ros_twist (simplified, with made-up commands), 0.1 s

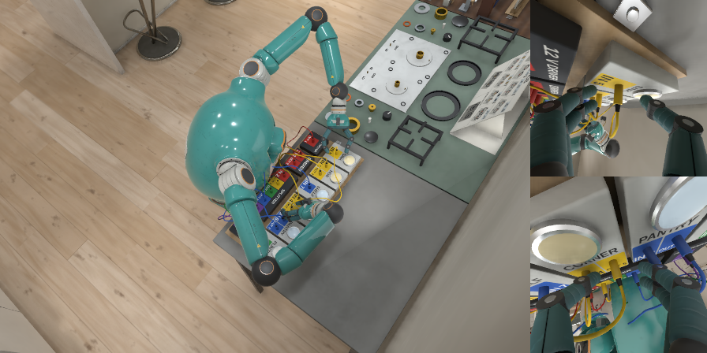R 229 -235 54, -66 34 -66, -64 -72 26, 53, tips 0 -34 144, 12 35 147, -12 38 147. L 392 36 51, 0 -77 -64, 100 1 -1, 60, tips 0 39 145, 12 -38 146, -12 -38 147. Base. Camera 384 -852 1475, -17 46 -87, 98 11 -13

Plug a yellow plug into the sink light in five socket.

right_twist: {linear: {x: 0.008, y: -0.004, z: 0.009}, angular: {x: 0.00, y: 0.00, z: 0.00}}
right_gripper: {position: 0.109}
right_thumb: {thumb_x: 0.000, thumb_y: 0.000, thumb_z: 0.000}
right_index: {index_x: 0.000, index_y: 0.016, index_z: -0.010}
right_middle: {middle_x: 0.000, middle_y: 0.000, middle_z: 0.000}
left_twist: {linear: {x: -0.002, y: 0.006, z: 0.012}, angular: {x: 0.00, y: 0.00, z: 0.00}}
left_gripper: {position: 0.060}
left_thumb: {thumb_x: 0.000, thumb_y: 0.000, thumb_z: 0.000}
left_index: {index_x: 0.000, index_y: 0.000, index_z: 0.000}
left_middle: {middle_x: 0.000, middle_y: 0.000, middle_z: 0.000}
cmd_vel: {linear: {x: 0.000, y: 0.000}, angular: {z: 0.00}}
